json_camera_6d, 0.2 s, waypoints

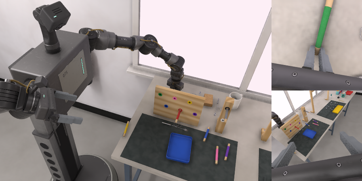R -197 58 781, 83 21 52, 34 55 -76, 110. L 278 24 1754, 1 72 69, 78 43 -46, 11. Base. Camera 1204, 1 -74 -67
{"right": {"position": [-0.197, 0.058, 0.781], "rotation": [0.447, -0.806, -0.387, 0.336, 0.552, -0.763], "gripper": 0.110}, "left": {"position": [0.278, 0.024, 1.754], "rotation": [0.625, -0.543, 0.561, 0.781, 0.426, -0.456], "gripper": 0.011}, "base": [0.000, 0.000, 0.000]}

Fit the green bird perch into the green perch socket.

{"right": {"position": [-0.197, 0.058, 0.781], "rotation": [0.447, -0.807, -0.387, 0.336, 0.552, -0.763], "gripper": 0.110}, "left": {"position": [0.277, 0.009, 1.738], "rotation": [0.625, -0.545, 0.560, 0.781, 0.426, -0.457], "gripper": 0.000}, "base": [0.000, 0.000, 0.000]}
